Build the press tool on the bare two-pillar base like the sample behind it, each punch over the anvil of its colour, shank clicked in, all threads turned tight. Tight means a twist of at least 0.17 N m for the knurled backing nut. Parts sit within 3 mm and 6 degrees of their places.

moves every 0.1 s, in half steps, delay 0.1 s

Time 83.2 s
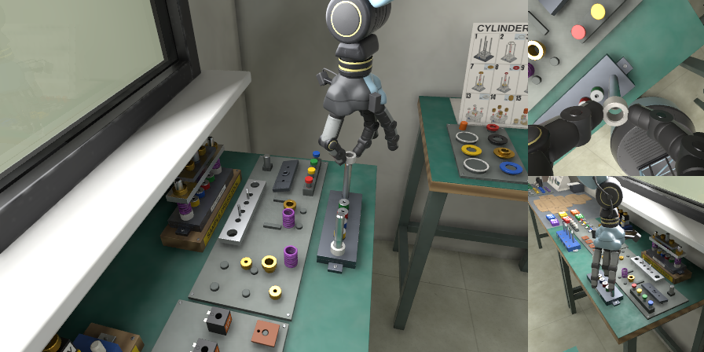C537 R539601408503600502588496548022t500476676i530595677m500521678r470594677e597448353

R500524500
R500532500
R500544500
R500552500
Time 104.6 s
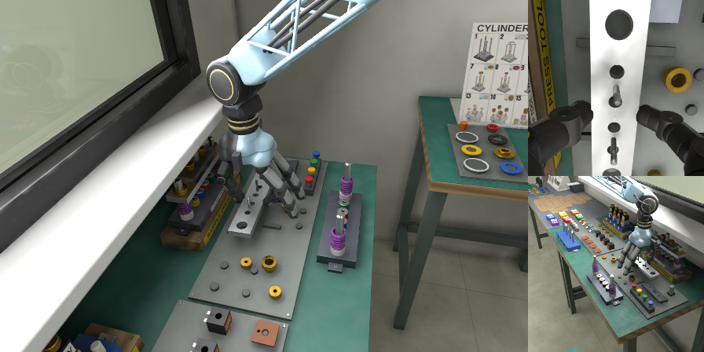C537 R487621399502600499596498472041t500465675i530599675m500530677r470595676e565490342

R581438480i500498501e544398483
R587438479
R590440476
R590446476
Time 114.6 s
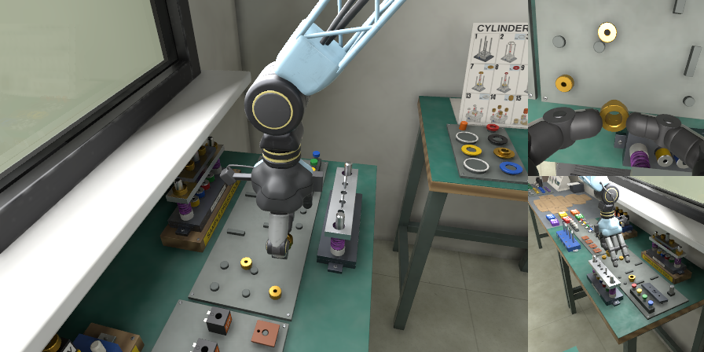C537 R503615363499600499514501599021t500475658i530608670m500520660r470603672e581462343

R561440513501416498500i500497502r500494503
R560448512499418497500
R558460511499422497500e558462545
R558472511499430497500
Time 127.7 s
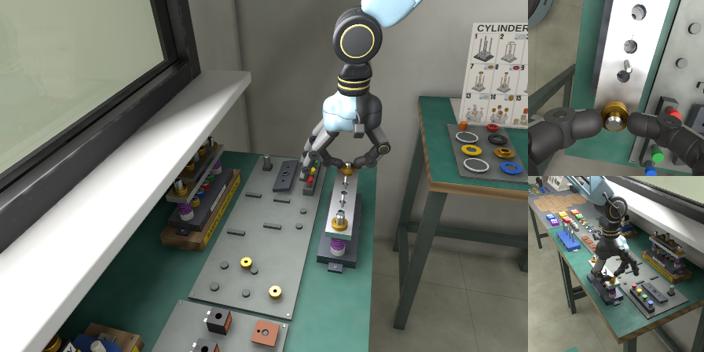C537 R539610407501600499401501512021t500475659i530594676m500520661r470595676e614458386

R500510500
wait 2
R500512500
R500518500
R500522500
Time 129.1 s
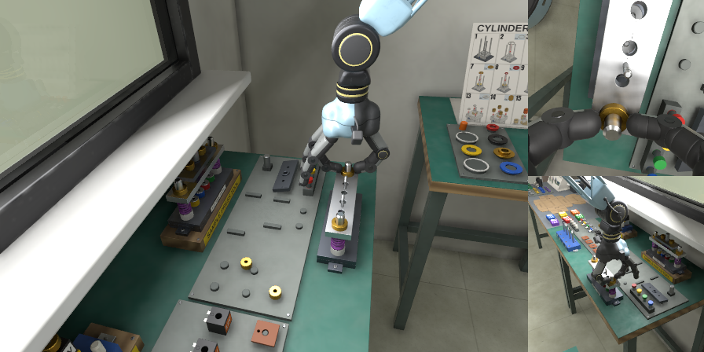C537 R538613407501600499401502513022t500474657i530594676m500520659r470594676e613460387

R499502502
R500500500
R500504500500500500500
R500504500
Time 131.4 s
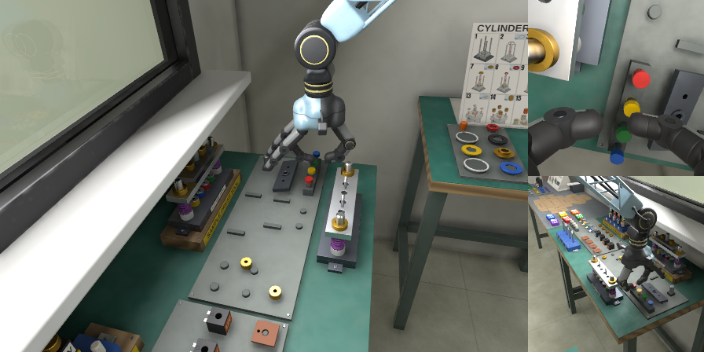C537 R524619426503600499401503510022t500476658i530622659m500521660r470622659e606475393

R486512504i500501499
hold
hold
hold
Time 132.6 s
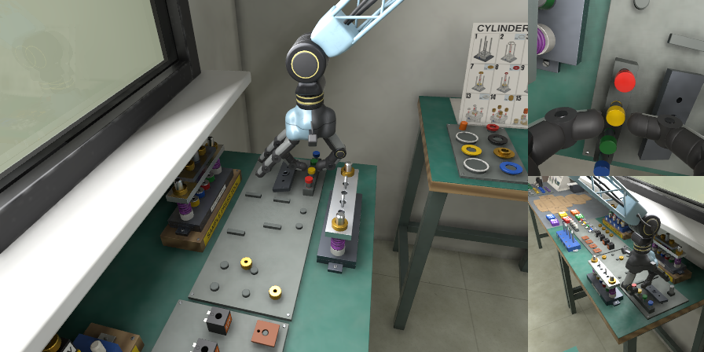C537 R521625427503600500401503511019t500477658i530624657m500520660r470625657e602482394

Rt500504500m500495500
Rt500504500m500495500
Rt500499500m500499500
Rt500502498i500498502m500495497r500498502
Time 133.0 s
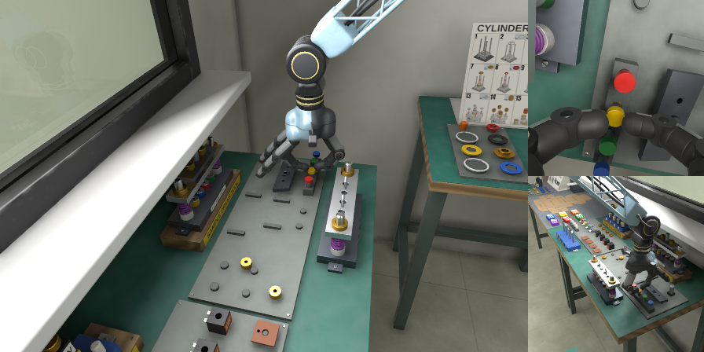C537 R521625427503600500401503511011t500481659i530624657m500515661r470625657e602482394

Rt500505496i500494505m500490494r500493506
R500496500t500508495i500493506m500487493r500493506
R500488500i500492506r500492506
R500478500t500509495i500492506m500486493r500492506
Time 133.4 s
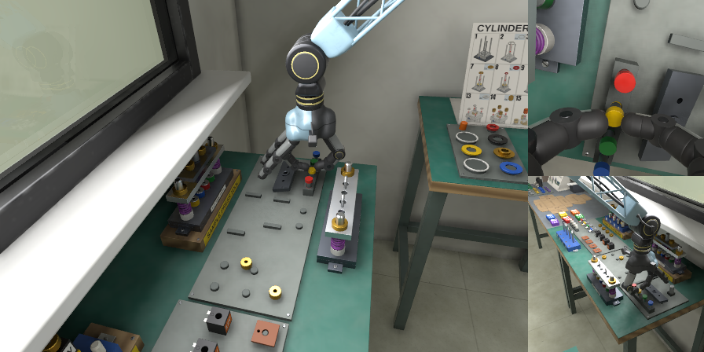C537 R521625427503600500401503511011t500481658i530619662m500515660r470619662e602482394

R500470500i500492506r500492506
R500466500i500492505r500492505
R500464500i500492505r500492505
R501460489500502500500i500492505r500492505
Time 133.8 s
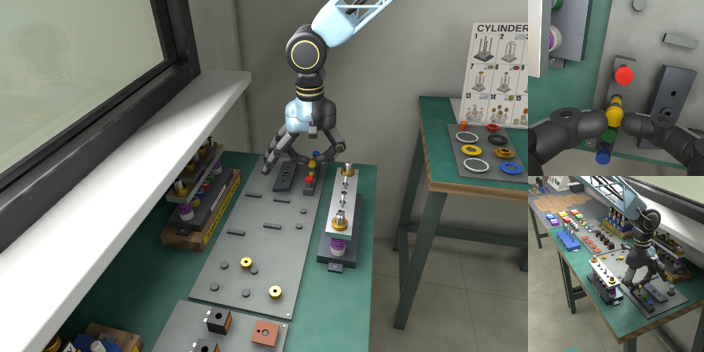C537 R521619427503600500401503511011t500480658i530608670m500515660r470608669e603479393

R501456469498504499500i500492504r500492505
R499450440498508499500
R498452415500512500500
R498454399500514500500i500495502e502438451
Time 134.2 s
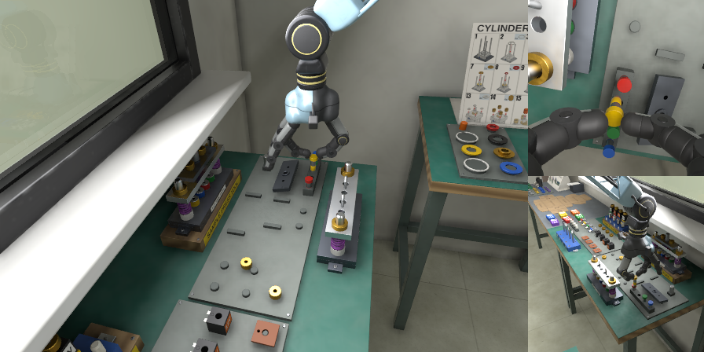C537 R521610419503600500401503515011t500480659i530599674m500515660r470600674e605471389

R502460387500514500500
R506468385498514499500
R510476385498516499500
R515482392498516499500
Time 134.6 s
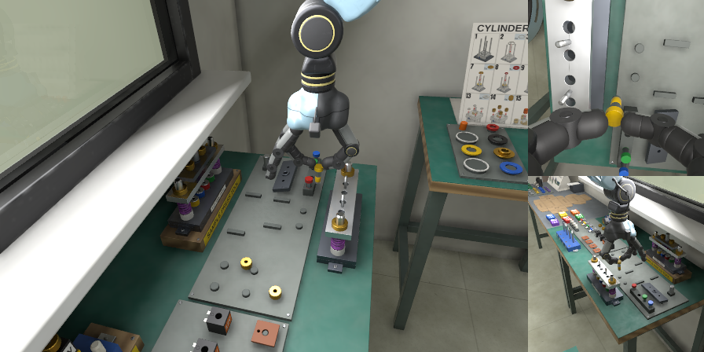C537 R521603397503600500403502525011t500480659i530595676m500515660r470600675e604459378

R524490406498514499500
R533498427498512499500
R540504451498510499500
R534506475
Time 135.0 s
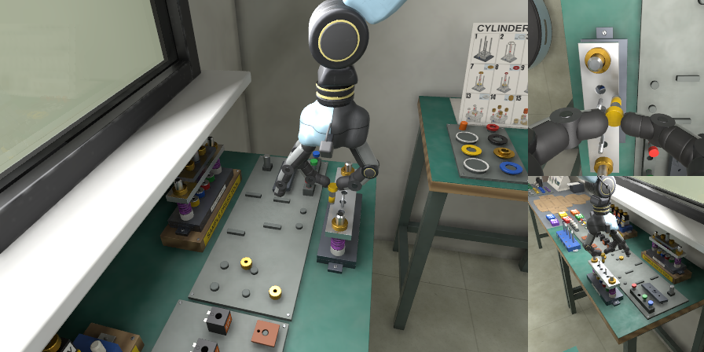C537 R526601379502600499406502534011t500480659i530595676m500515660r470600675e604450368

R519508490
hold
hold
R499500502500502500500
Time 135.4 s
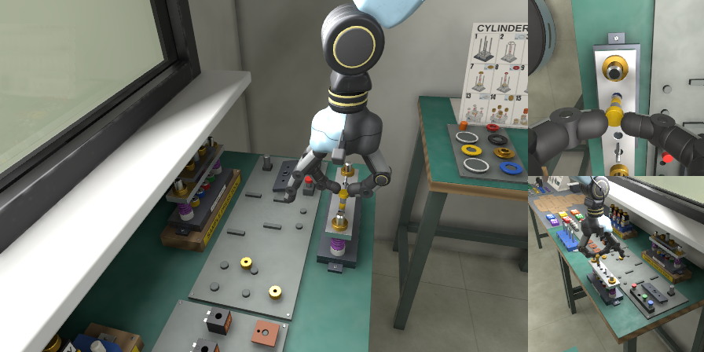C537 R530603377503600499407503536011t500480659i530595676m500515660r470600675e605448366

R500500500
hold
hold
R500502500499500497500
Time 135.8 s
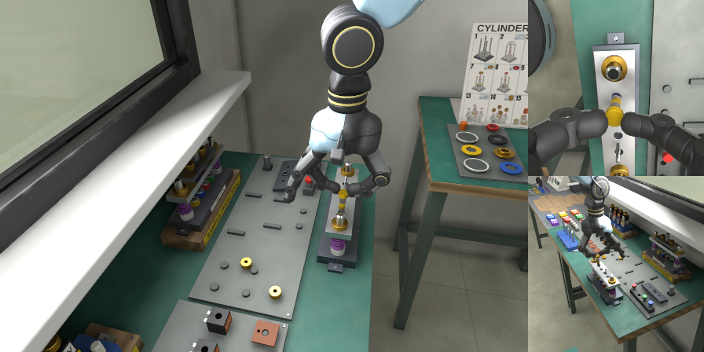C537 R530603377503600499407503536011t500480659i530595676m500515660r470600675e605448366

R497504501497500496500
R497510501
R500512500
R501514498
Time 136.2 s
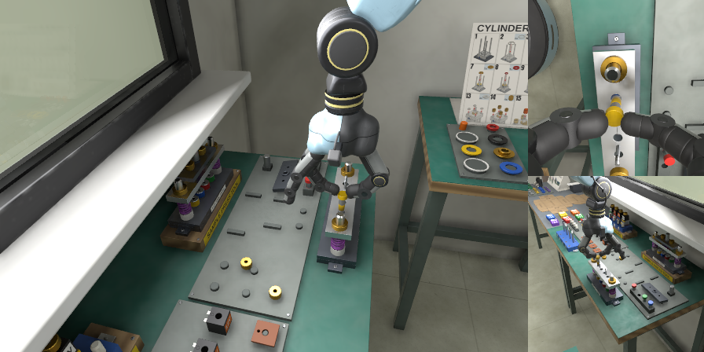C537 R530604377504600498407505536011t500480659i530595676m500515660r470600675e604450367

R500518500e494512506
R500524500e491516509
R502526501e489518508
R500524500e486514504
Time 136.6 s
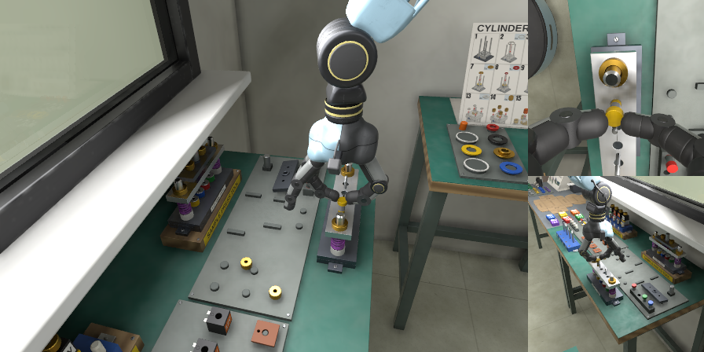C537 R530608377504600498407505536011t500480659i530595676m500515660r470600675e603452368

R500522500e489514503
R500516500e492510502
R500512500e495508502
R500506500e496504500
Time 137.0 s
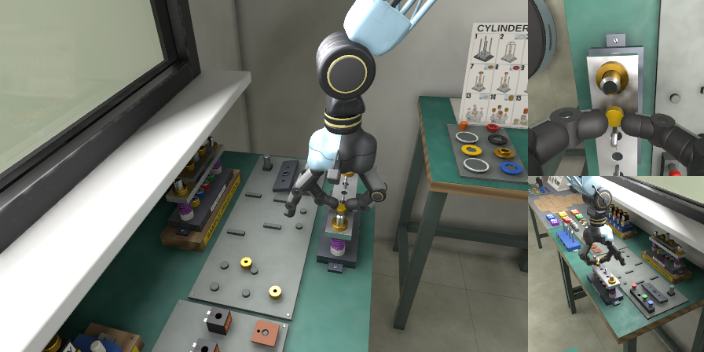C537 R530612377504600498407505536011t500480659i530595676m500515660r470600675e601455369

R500504500e497504501
Re499502502
hold
hold
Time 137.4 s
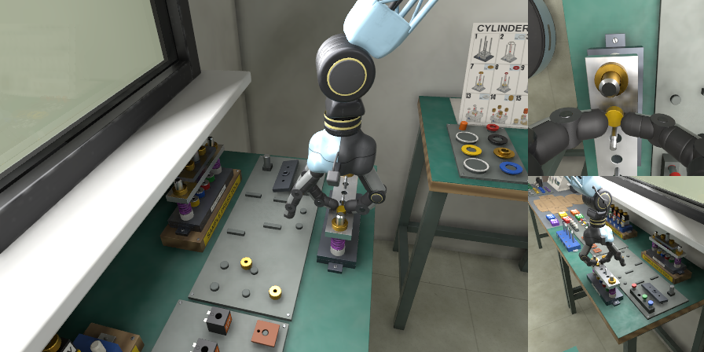C537 R529613377504600498407505536011t500480659i530595676m500515660r470600675e600455369

hold
hold
Rt500505497m500493497
R502496501t500500499m500499500
R502492501t500499500m500501500
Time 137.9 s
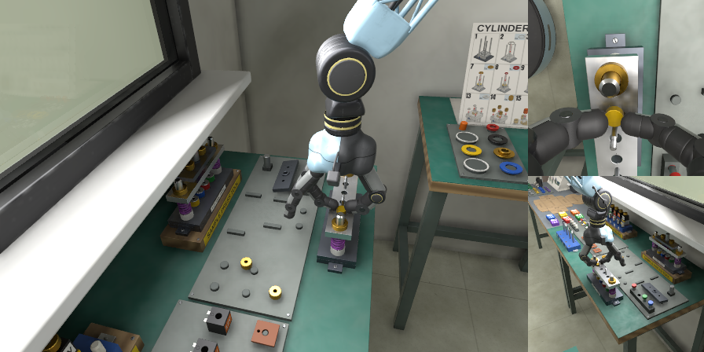C537 R529613377504600498407505536011t500480658i530595676m500515660r470600675e600455369

R503486504m500500499
R508474518502496501500i500502499m500501500r500502499
R516462538502492501500t500497500i500515492m500505500r500513492
R517456566500488500500t500496500i500517491m500506500r500518488
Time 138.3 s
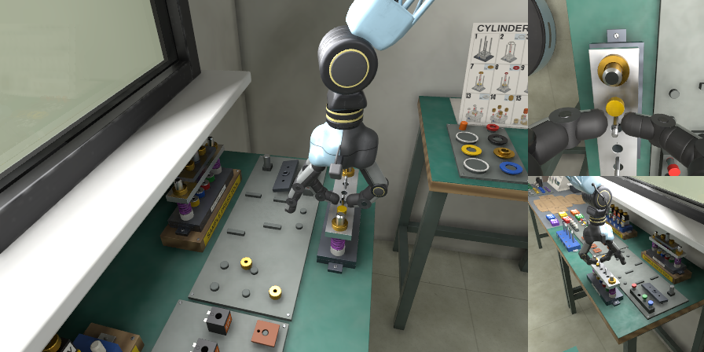C537 R531609379504600499406504535012t500480658i530596675m500515660r470601674e602453369

R512462586500486500500t500497500i500516490r500518488
R502476606500484500500i500515489r500512490
R494490615500484500500i500512491r500507494
R488508626500482500500i500509493r500505496e514550567
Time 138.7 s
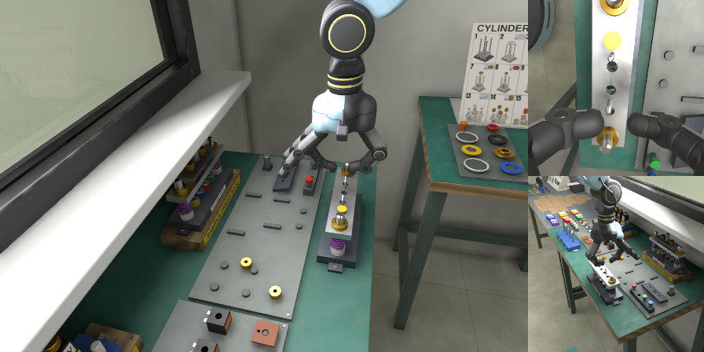C537 R532602397504600499403504525020t500477658i530618662m500521660r470620662e609452376

R484522630502482501500r500505496e507564570
R485538628502482501500r500504496
R483546623502482501500i500501499
R484554614502484501500r500502498
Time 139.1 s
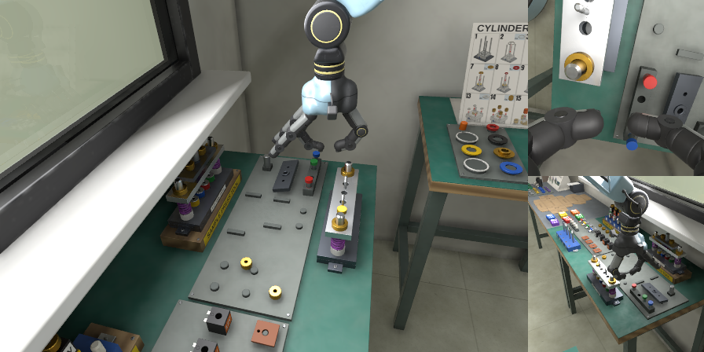C537 R530607423504600499401504513021t500476658i530624658m500521660r470622659e611464389

R483554602502486501500r500503497
R486552584504488502500
R490544565503490504500r500505496
R494528536r500503497
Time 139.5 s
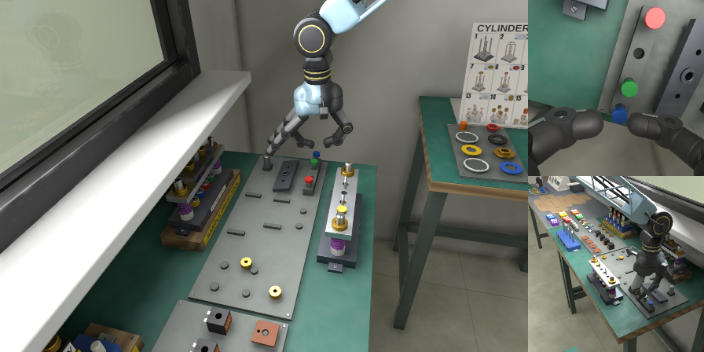C537 R527618442504600500400504503021t500476658i530624657m500521660r470621661e609481399

R498514512r500503497
R496504498
hold
hold
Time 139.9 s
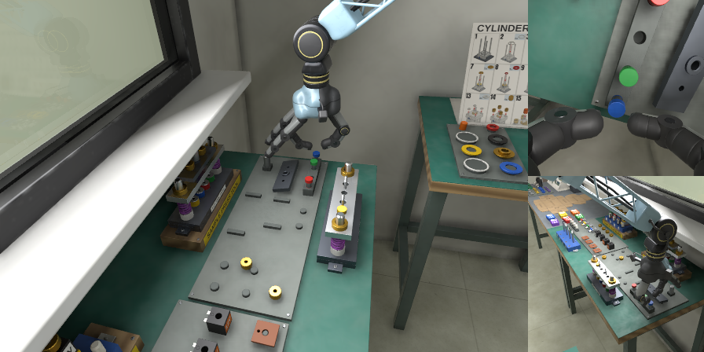C537 R526621445503600500400503502021t500476658i530624657m500521660r470624657e609486401

hold
hold
R500504500
R500510500
R499516497
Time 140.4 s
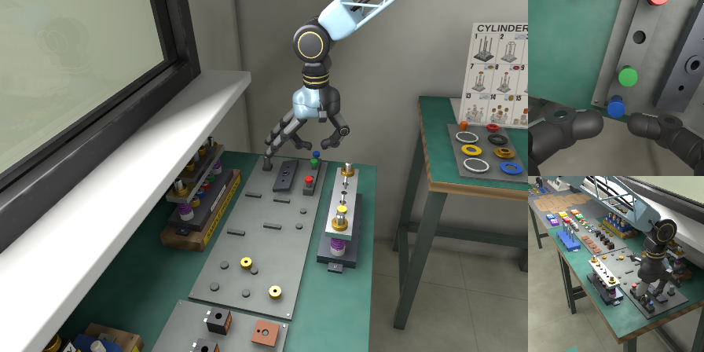C537 R526621445503600501400503502021t500476658i530624657m500521660r470624657e609486401

R499516497
R500512500
R500508500t500502500m500498500
R500506500t500506500m500495500
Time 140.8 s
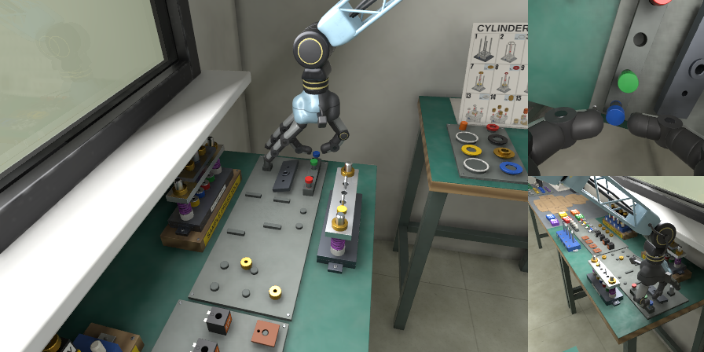C537 R526624445503600501400503502021t500476658i530624657m500521660r470624657e608488401

hold
Rm500495500
Rt500504500m500495500
Rt500499499m500499499
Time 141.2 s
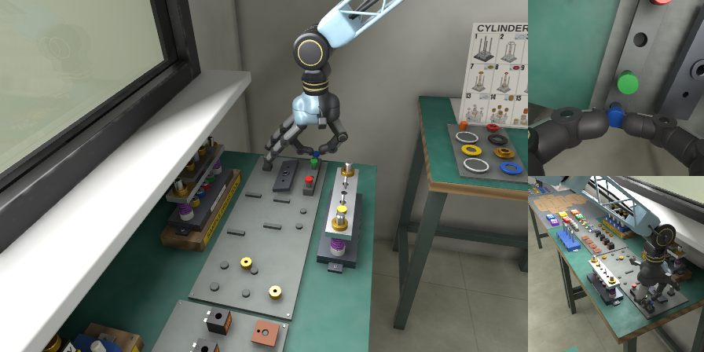C537 R526625445503600501400503502011t500481659i530624657m500516660r470624657e608488401

Rt500502498i500498502m500495497r500498502
Rt500505496i500493506m500490494r500493506
R500496500t500508495i500493506m500487493r500493506
R500488500i500492506r500492506
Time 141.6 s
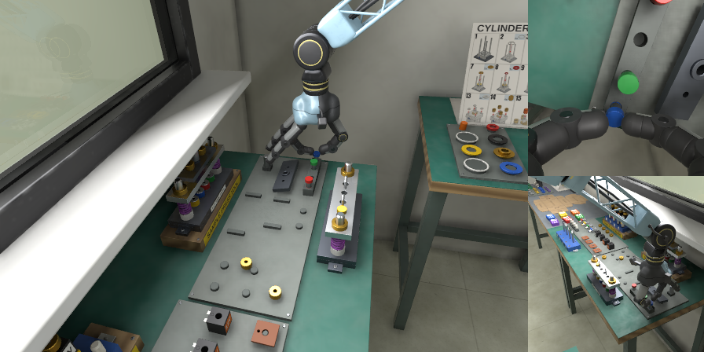C537 R526625445503600501400503502011t500481658i530620661m500515660r470620661e608488401

R500478500t500509495i500492506m500486493r500492506
R500470500i500492506r500492506
R500464500498500499500i500492505r500492505
R500464500i500492505r500492505
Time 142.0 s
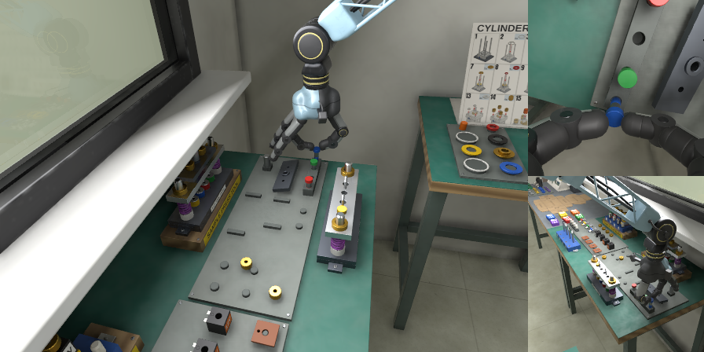C537 R526620445502600501400502502011t500481658i530611668m500515660r470611668e608486401

R502462488i500492505r500492505e512474495
R503456465500502500500i500492505r500492505e512458486
R503448436500504500500e513438473
R503448411500504500500
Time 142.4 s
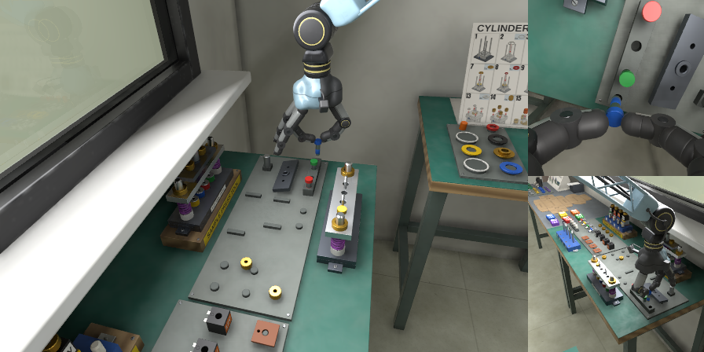C537 R527612441503600500400503503011t500481659i530601674m500515660r470601674e611480399

R504454393498504499500
R506460380498504499500
R507468374498506499500
R508474368498506499500
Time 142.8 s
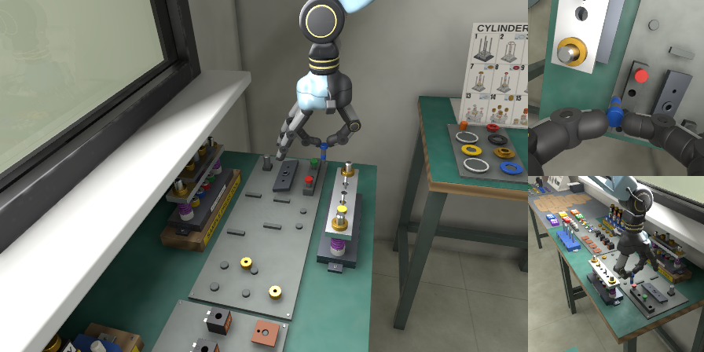C537 R527604419502600500400502506011t500481659i530599675m500515660r470599675e611465390

R512482372499506497500e497446446
R516490379498504499500
R516498395498504499500
R517506414498504499500
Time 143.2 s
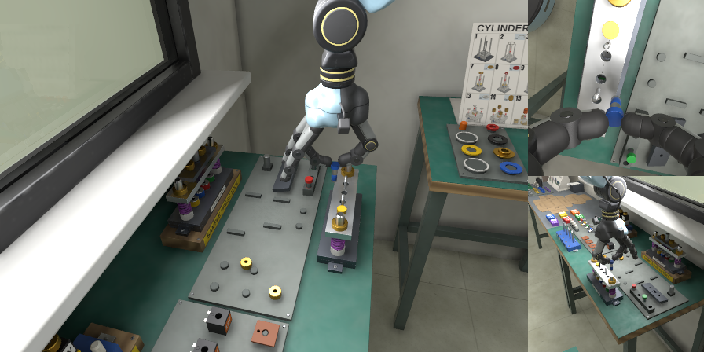C537 R530601394503600500400503509011t500481659i530599675m500515660r470599675e611453379

R514510441
R508510473
hold
R499502502
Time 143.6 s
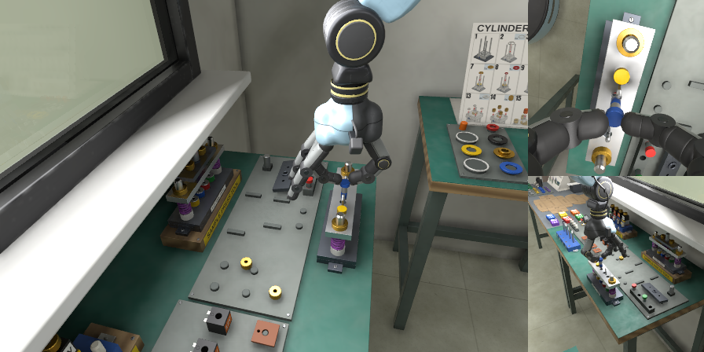C537 R532602384503600500401503511011t500481659i530599675m500515660r470599675e609450373

hold
hold
hold
R501502498
R499506497501500498500
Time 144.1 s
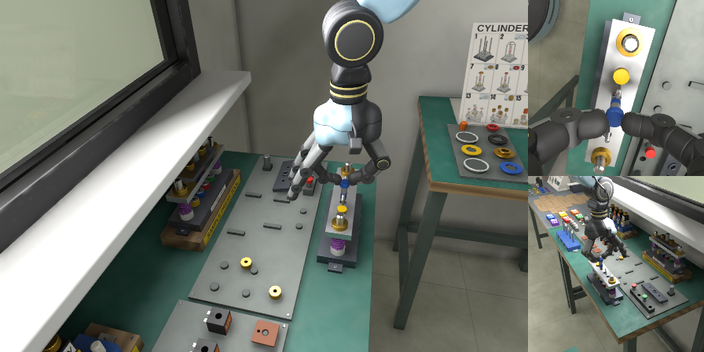C537 R532602384503600499401503511011t500481659i530599675m500515660r470599675e609450373

R499508497
R498510499
R502514501
R502520501
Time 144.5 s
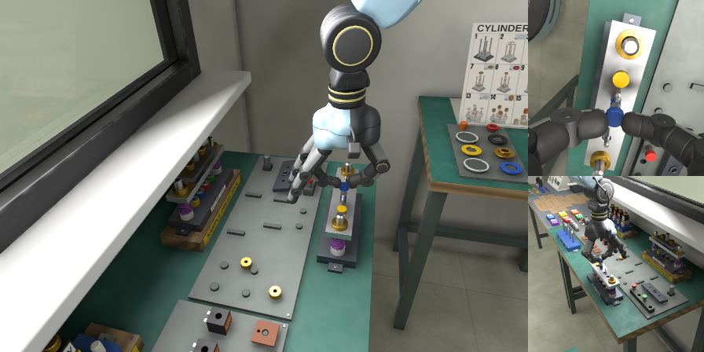C537 R532604384504600500401504511011t500481659i530599675m500515660r470599675e608451373

R500526500
R500526500
R500524500
R500520500
